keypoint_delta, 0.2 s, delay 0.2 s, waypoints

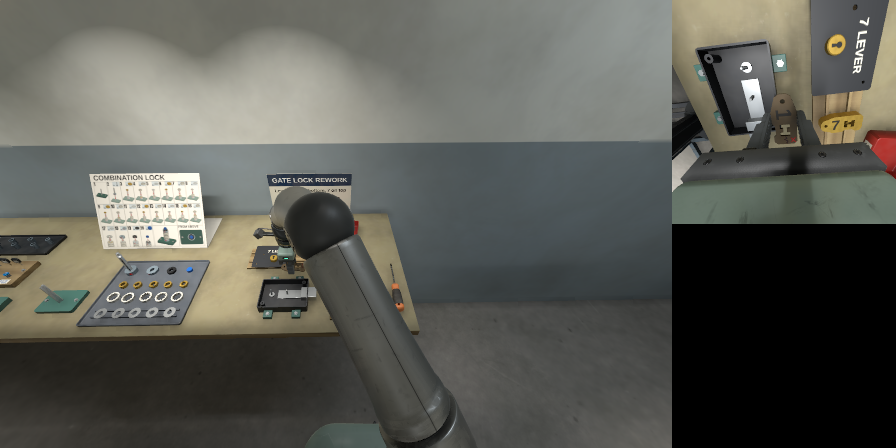R -149 661 550, -1 100 3, 0 -3 100, 35. Camera 750, 0 65 76, 100 0 0

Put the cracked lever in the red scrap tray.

R536499550501499530500501460
